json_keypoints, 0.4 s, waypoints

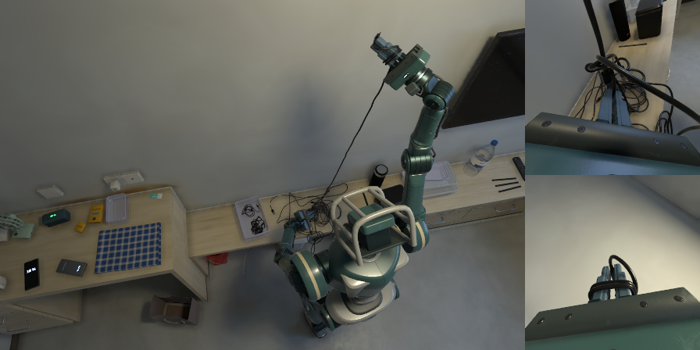R 367 -126 1363, 79 46 39, -24 -35 90, 9. L 466 -62 139, 30 -84 -46, -86 -2 -52, 4. Base. Camera -215 414 1998, 48 -15 -86, -40 -91 -7
{"right": {"points": [271.7, -181.2, 1316.1, 370.6, -120.6, 1350.3, 363.6, -130.8, 1376.3]}, "left": {"points": [430.3, 38.1, 194.1, 455.8, -62.5, 132.7, 476.7, -61.9, 145.3]}, "base": [0.0, 0.0, 0.000]}

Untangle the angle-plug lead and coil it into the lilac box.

{"right": {"points": [270.9, -181.5, 1316.6, 368.7, -122.3, 1354.4, 363.9, -129.3, 1372.5]}, "left": {"points": [429.6, 47.5, 186.4, 457.2, -52.7, 125.5, 474.3, -52.3, 135.9]}, "base": [-0.1, 0.0, 0.000]}
